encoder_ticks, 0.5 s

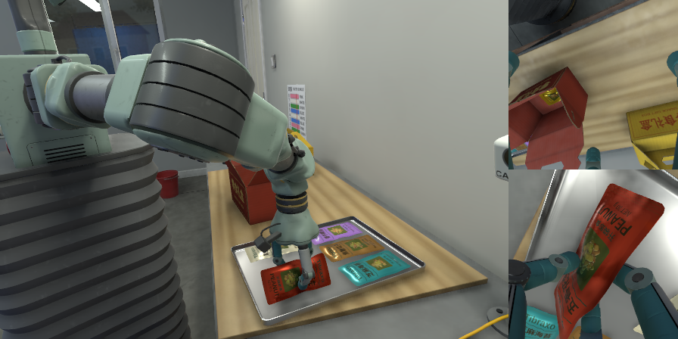R joints 88 80 -117 113 -128 78 124, 346 -463 42, -2 -6 -100, 32 95 -7, 7, tips 0 -23 145, 5 -1 146, -6 0 146. L joints 91 35 -69 100 -133 136 90, 488 161 303, -3 -8 -100, 27 96 -8, 142, tips 0 82 147, 71 -41 147, -71 -41 147. Torso joints 503. Base. Camera 38 -814 426, 52 80 -31, 82 -56 -9
3047,2954,716,3336,596,2941,3461,7,0,-23,145,5,-1,146,-6,0,146,3079,2452,1258,3188,531,3593,3069,142,0,82,147,71,-41,147,-71,-41,147,503,0,0,2048

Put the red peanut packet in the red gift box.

3195,2983,796,3411,601,3194,3257,5,0,-22,145,-5,-3,142,3,-2,142,3079,2452,1258,3188,531,3593,3069,142,0,82,147,71,-41,147,-71,-41,147,503,0,0,2048
